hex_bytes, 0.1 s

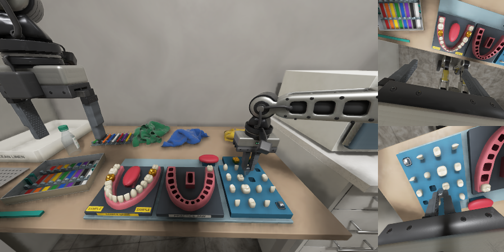R 196 301 320, 0 100 0, -100 0 5, 13. L -241 121 223, 0 100 0, 100 0 -1, 110. Base. Camera 394, 0 43 90, 100 0 0

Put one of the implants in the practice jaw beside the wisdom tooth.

81292780080580083CFED800800800800800800000800800800
